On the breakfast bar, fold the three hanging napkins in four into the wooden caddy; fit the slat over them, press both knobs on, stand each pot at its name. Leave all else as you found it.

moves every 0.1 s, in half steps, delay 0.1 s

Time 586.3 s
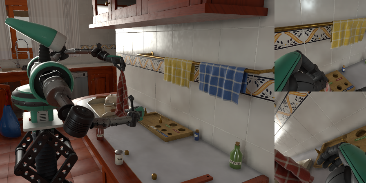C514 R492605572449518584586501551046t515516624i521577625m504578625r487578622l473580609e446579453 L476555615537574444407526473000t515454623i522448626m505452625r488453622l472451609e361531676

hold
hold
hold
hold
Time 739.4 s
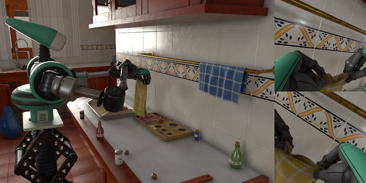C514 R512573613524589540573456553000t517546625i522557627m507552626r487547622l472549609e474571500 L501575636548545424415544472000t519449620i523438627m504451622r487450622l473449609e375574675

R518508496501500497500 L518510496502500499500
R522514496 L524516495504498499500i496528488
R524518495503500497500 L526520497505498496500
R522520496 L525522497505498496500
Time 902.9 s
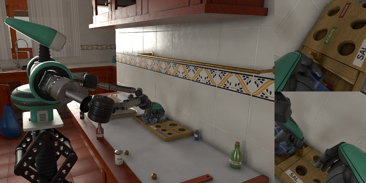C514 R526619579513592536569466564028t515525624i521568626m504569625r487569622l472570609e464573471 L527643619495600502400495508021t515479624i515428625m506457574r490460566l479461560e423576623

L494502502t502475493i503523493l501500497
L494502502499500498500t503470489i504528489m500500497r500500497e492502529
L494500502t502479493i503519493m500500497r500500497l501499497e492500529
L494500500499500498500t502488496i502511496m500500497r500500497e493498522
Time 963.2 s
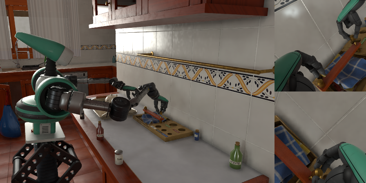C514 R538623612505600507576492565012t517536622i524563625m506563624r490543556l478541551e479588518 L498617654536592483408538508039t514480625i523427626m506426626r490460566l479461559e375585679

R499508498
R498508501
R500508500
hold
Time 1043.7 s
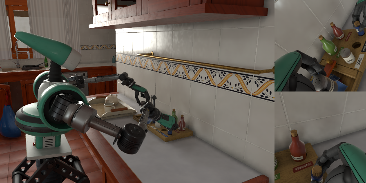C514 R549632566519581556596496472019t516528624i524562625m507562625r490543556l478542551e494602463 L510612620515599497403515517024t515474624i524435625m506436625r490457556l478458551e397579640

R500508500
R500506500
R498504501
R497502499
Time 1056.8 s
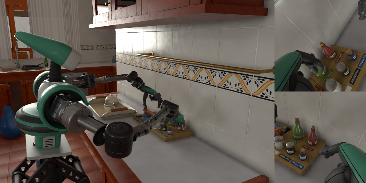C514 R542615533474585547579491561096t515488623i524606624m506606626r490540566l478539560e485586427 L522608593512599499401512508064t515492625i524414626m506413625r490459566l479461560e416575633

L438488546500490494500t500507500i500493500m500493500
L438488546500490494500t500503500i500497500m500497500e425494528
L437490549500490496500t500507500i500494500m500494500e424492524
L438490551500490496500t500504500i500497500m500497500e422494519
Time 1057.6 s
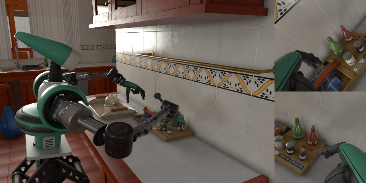C514 R542615533474585546579491561096t515488623i524606624m506606626r490540566l478539560e485586427 L496603614522598502403522492089t515505625i524401626m506402626r490459566l479461560e384575643

L438498562500486496500t500506499i499495499m500494500
R500500500 L441498560500486496500t500503500i499499500m500497500
L456498548500490496500t500504499i500497499m500496500
L473500529501494497500
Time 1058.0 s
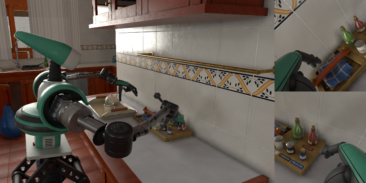C514 R541615533474585547579491561096t515488623i524606624m506606626r490540566l478539560e485585427 L483602627526596505405526483096t515510624i524396625m506396626r490459566l479461560e366573642

L488500513
hold
hold
hold
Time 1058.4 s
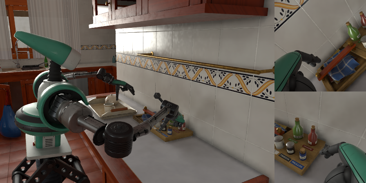C514 R542615533474585547579491561096t515488623i524606624m506606626r490540566l478539560e485585427 L480602631527596506406528481096t515513623i524394624m506394626r490459566l479461560e361572641

hold
hold
hold
hold
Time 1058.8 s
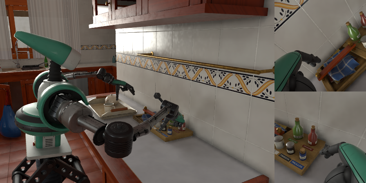C514 R542615533474585547579491561096t515488623i524606624m506606626r490540566l478539560e485585427 L480602631527596506406527481096t515513623i524394624m506394626r490459566l479461560e361572641

hold
hold
hold
hold
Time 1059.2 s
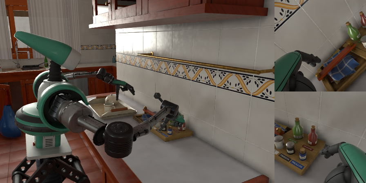C514 R542615533474585547579491561096t515488623i524606624m506606626r490540566l478539560e485585427 L480602631527596506406527481096t515513623i524394624m506394626r490459566l479461560e361572641

done
